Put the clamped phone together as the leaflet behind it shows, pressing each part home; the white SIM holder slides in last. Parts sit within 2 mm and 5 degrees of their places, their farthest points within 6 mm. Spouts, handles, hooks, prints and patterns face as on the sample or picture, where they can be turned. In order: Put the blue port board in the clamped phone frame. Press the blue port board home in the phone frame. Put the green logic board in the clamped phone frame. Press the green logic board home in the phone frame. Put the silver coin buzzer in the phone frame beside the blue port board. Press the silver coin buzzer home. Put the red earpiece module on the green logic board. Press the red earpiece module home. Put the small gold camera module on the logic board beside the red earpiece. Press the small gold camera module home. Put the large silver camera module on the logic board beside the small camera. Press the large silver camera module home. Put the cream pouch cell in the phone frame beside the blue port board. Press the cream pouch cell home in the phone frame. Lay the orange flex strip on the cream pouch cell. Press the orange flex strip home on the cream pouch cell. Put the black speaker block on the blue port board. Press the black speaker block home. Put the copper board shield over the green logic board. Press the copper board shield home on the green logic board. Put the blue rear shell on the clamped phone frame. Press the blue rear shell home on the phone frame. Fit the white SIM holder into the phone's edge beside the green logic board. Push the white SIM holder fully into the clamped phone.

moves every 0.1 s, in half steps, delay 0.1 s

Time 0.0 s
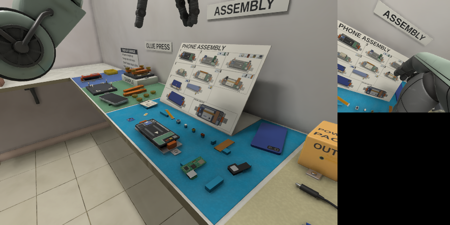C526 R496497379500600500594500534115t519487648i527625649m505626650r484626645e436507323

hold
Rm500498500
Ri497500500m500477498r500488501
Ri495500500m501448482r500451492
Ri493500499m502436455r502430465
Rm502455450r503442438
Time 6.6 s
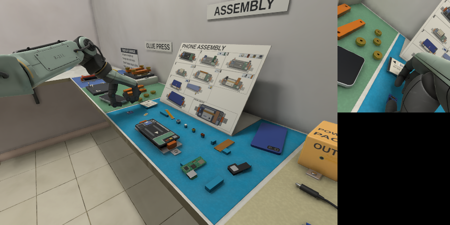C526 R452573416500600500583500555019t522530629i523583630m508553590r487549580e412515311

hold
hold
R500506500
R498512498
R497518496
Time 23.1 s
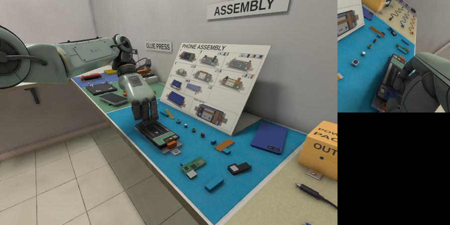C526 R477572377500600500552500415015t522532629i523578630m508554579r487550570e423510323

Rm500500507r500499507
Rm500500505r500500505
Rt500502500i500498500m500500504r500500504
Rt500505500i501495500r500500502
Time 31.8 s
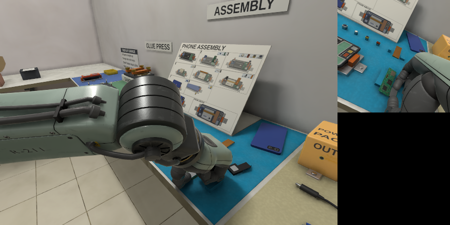C526 R509580323489598517583500556005t523538627i525572629m508552586r487549576e408518287

R492464512498500498500t500503500i500498500m500500496r500500497
R480446531493500495500t500503499i500497499m500500496r500501497
R463450549491498494500m500500496r500501497
R454472565490498492500m500501497
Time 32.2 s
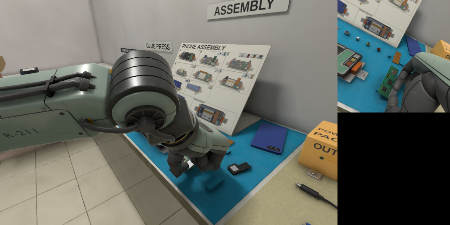C526 R506571327491599513583500556003t523539628i524570630m508552580r487549572e403518286

R449492570488498492500i501496499r500501499
R453498567488498492500m500501501
R457502560490498492500t500504498
R465508548492498493500i500497499m500500501r500500501
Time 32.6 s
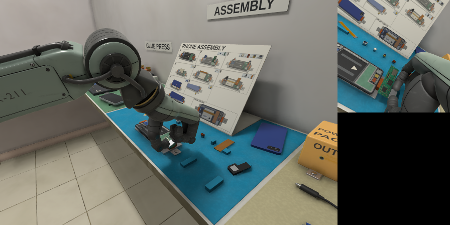C526 R496569341497600503582500557003t523539629i525569630m508553579r487550570e397517282

R475510536
R486512519500500498500
R493512508
R498508502500498500500
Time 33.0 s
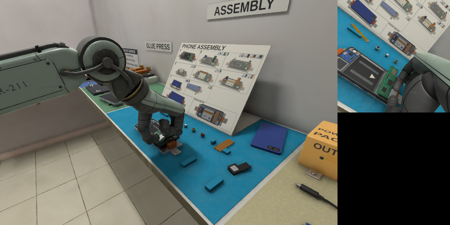C526 R491572348500600500582500557003t523539629i524569630m508553579r487550571e397517280

R500502500
hold
hold
R500500500500502502500
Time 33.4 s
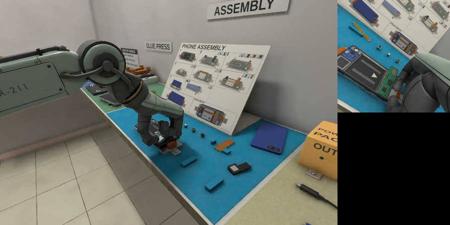C526 R491572348500600500582500558003t523539629i524569630m508553579r487550571e397517280

R500500500498504502500
R502500502496506501500
R502500502494506501500
R500502502495508503500
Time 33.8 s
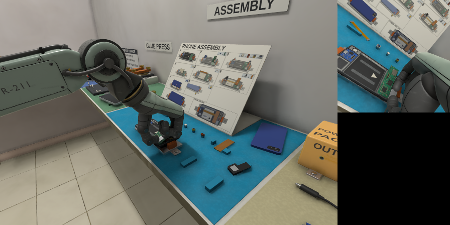C526 R491572348499600498584502554003t523539629i524569630m508553579r487550571e398517281

R500502500495508503500
R500504500
R500506500
R500504500498500500500
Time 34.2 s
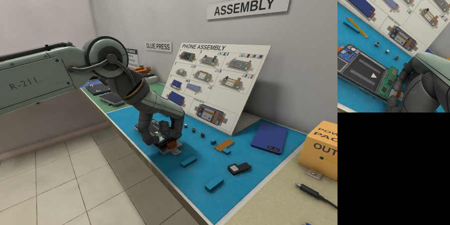C526 R491573348497600495586505551003t523539629i524569630m508553579r487550571e399518281

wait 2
Rm500500501
Rt500502499i500500499m500500502r500499502
Rt500498500i500505500m500501504r500499506
Rt500496500i499508500m500499508r500499507
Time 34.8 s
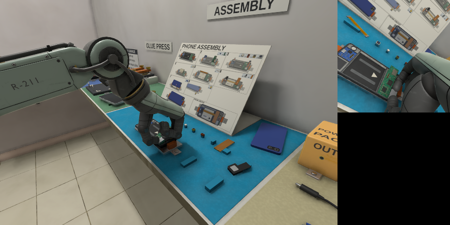C526 R491573348497600494586506551003t523539628i524570630m508553581r487550572e400518282

Rt500495501i499508501r500499506
Ri499504501m500499505
R500500498t500498500
R498500498i500501500
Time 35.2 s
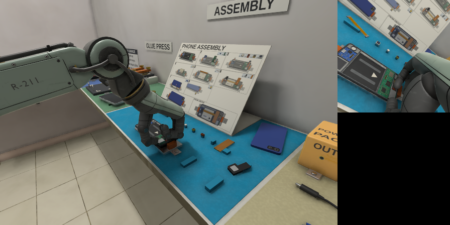C526 R491573348497600494586506551011t523535629i523578630m508552589r487548579e400518281

R498500498m500500501
hold
R498498500
R498496500
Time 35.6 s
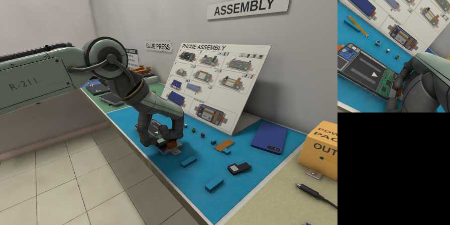C526 R491573348497600494586506551012t522534629i524578630m508552590r487548580e399518281

R500494498502500500500
R500490498507500496500
R500488498511500494500
R500492498
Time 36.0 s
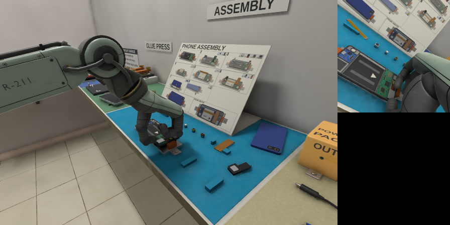C526 R491571348499600499586501551012t522534629i524579630m508552590r487548580e397517280

hold
hold
hold
R501500504t500503500i500497500
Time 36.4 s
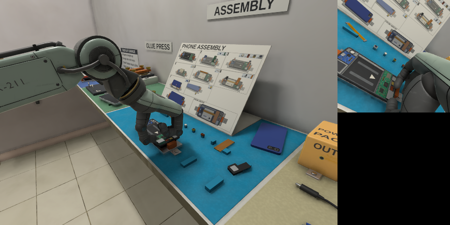C526 R491571348500600500586500551012t522534629i524579630m508552590r487548580e396517280

R502500508t500505500i500495500
R503500516
R505502522i501495500
R505504525i501495500
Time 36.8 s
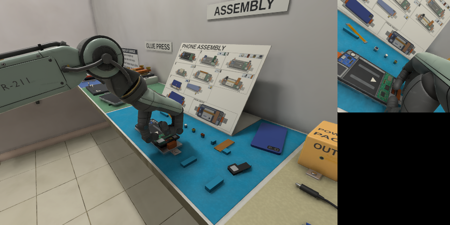C526 R491571351500600500586500551005t523539629i524573631m508552590r487548580e399517281

R505504523t500501500i501495500
R503506514t499502500i500495500
R501508504t500503500i500495500
R500510500502500500500t500504500i500495500
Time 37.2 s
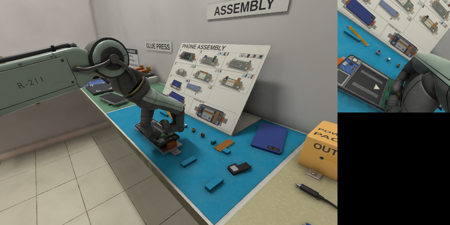C526 R492573354500600499586501551000t522541629i525567631m508552590r487548580e401518282

R502516500t500504500i500495500
R502520502t500504500
R500526500t500504500i500499501
R498534500
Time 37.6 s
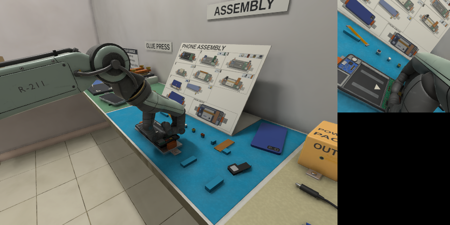C526 R493574354501600501586499551000t522545628i525562629m508552590r487548580e401518282

R498538498t500503501
hold
R496536499
R496526499
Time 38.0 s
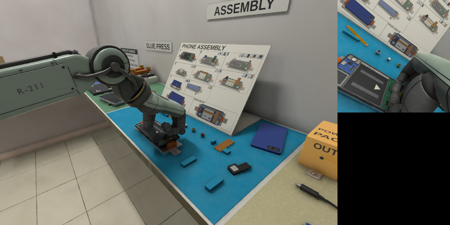C526 R493574355501600502586498551000t522545627i526562629m508552590r487548580e401518282

R494514499
R493502497t500503501
R495494497t500504500
R496494499t500501499i500498500
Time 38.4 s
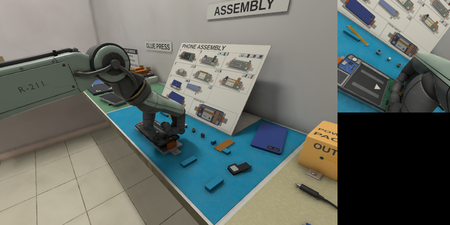C526 R493574354500600501586500551000t522547629i525563631m508552590r487548580e401518282

Rt501504498i501495498m500500497r500500498
Rt501506496i501493496m500499496r500500496
Rt501506497m500500496
R502498502i501495497m500500497r500500497
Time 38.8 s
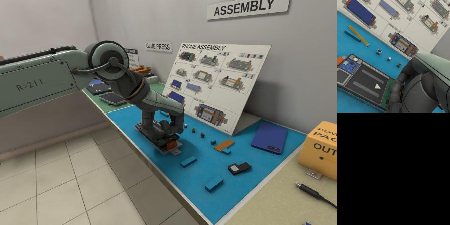C526 R492573354500600500586500551000t522548629i525562630m508552586r487548576e401518282

R506488507t501503498i500499498m500500499r500501500
R514480518500498500500t501497500i500506500m500500503r500500503
R535482542500496500500t501492500i499511500m500500503r500500504
R552488565500494500500m500500503r500500503
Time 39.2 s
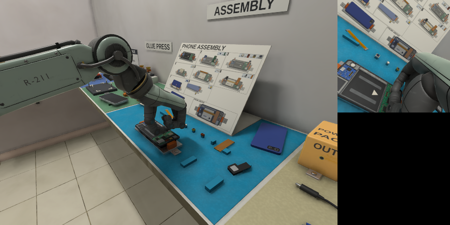C526 R496570359500600500585500553000t523545628i525567630m508552587r487548578e406518286

R559492575500494500500t500495500m500501502
R556498570500496500500r500500501
R545502556500496500500m500500501
R533506542
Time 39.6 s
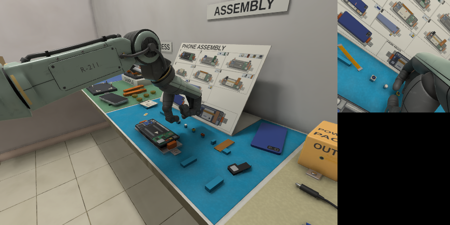C526 R508569374499600499583501556004t522540628i524573630m508553589r487549580e420517298

R519510525502498500500
R508512511
R503508504
hold
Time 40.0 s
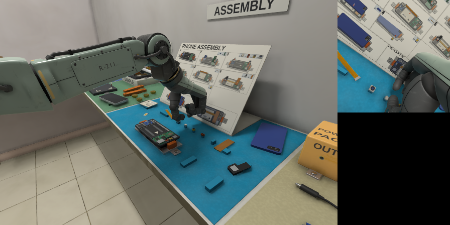C526 R511572377499600500582500557004t522540628i524573630m508552589r487548580e423516301

hold
R500502500500494500500
R502504500500488500500t500501500
R502508500500480498500
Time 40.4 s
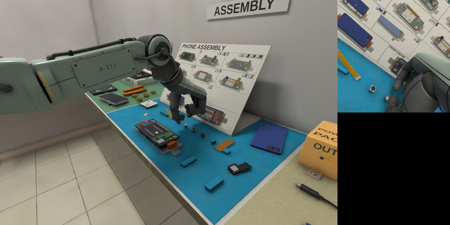C526 R511572377500600500580500560004t522540628i524573630m508552589r487548580e424516301

R500512502500474500500
R500520502500476500500
R500524500500482500500
R498522500500490500500
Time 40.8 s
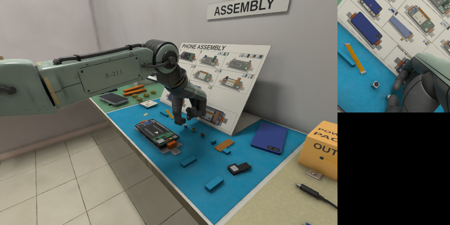C526 R511576378500600500568500573003t523541628i524573630m508552589r487548580e425515301

R500514500
hold
R500502498
hold
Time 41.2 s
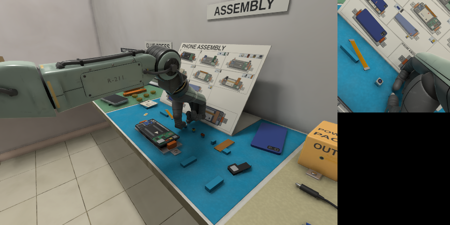C526 R511578378500600500567500574003t523541628i524573630m508552589r487548580e426515301

hold
Rt500501500i500499500
Rt500504500i500496500
hold
Rt500504500i500496500
Ri500496500
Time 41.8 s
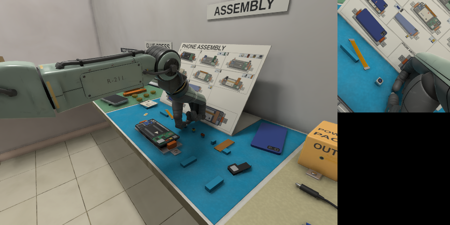C526 R511578378500600500567500574000t523544628i524569630m508552589r487548580e426515301

Rt499503500i500496500
Rt500499500i500499500
Rt500501498i500498498m500500499r500500499
Rt501504497i501496497m500500496r500500496
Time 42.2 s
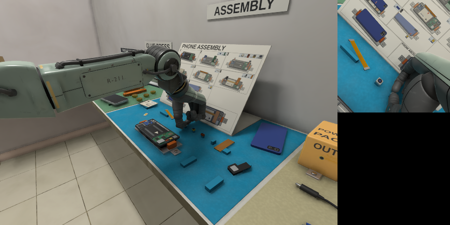C526 R511578378500600500567500574000t522545629i524567631m508552589r487548580e426515301

Rt501505497
R500498500i501496498m500500496r500500496
R500488500t501506498i501495498m500500496r500500497
R496476501m500500496r500500497
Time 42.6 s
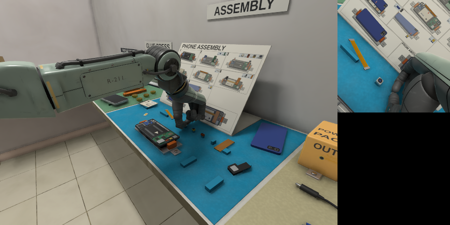C526 R511578378500600500567500574000t522544628i525567630m508552585r487549575e425515301

R476464503500506500500m500500496r500500497
R452458506500510500500t501506497m500500496r500501497
R430470507500514500500
R418486507500516500500m500500497r500501497
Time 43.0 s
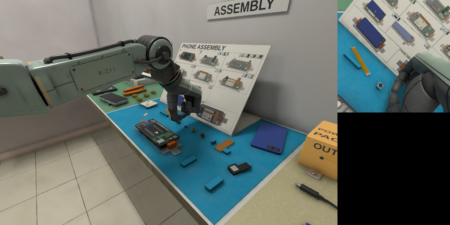C526 R504570379500600500571500570000t522545629i525567631m508552579r487549571e419517297

R422496508500516500500
R434502508500514502500m500501498r500501498
R448508505500510502500
R462510504500508500500m500501499r500502499
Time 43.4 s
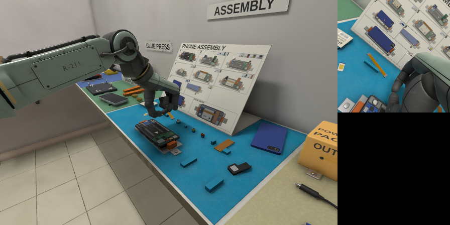C526 R488569380500600500579500562000t522545629i525567631m508553577r487550568e411518291

R476512503
R490512502500502502500
hold
hold
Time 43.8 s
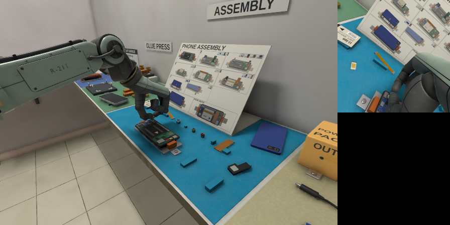C526 R483572380500600500581500559000t522545629i525567631m508554576r487552568e410518290

R500500500
hold
hold
R500504498
R500508498
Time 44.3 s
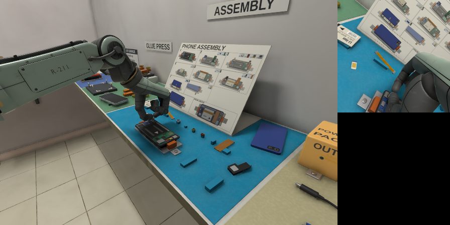C526 R483572381500600500581500559000t522545629i525567631m508554576r487552568e410518290

R500510500
R500508500
R500504500
hold
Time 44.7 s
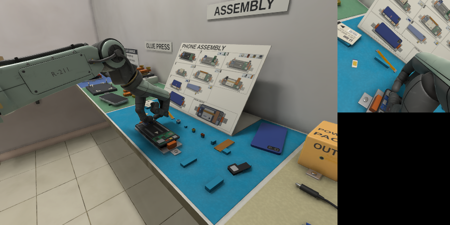C526 R483574380500600500581500559000t522545629i525567631m508554576r487552568e410518290

hold
Rt501504498i501496498
R500498500t500501499i500499499
Rt500499500i500501500
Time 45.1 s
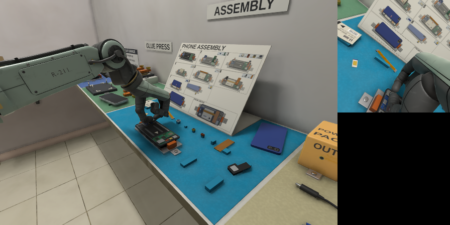C526 R483574380500600500581500559000t523545629i525567631m508554576r487552568e410518290

R500496498
R498492498t500499500i500502500
R498490498t500497500i499504500m500499505r500498505
R495492497i499503500m500500507r500497508
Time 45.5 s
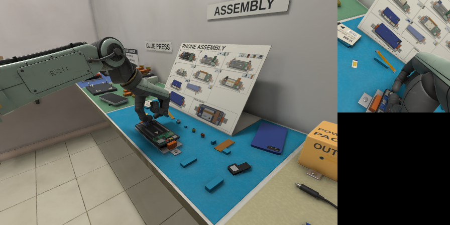C526 R483572380500600500581500559000t522543629i525570630m508553577r487551569e409518290

R493496495m500500507r500497508
R495498497m500500507r500499506
Rm500499506r500500504
hold
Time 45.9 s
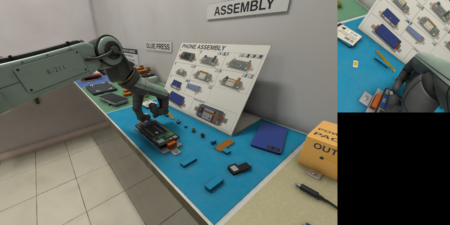C526 R482571379500600500581500559002t522541629i524571631m508552587r487549578e409518289

Rm500500502
Rt500502500i500498500m500500502r500500501
R502500502t500505500i501495500
R505502503
R505504503t500504500i501495500
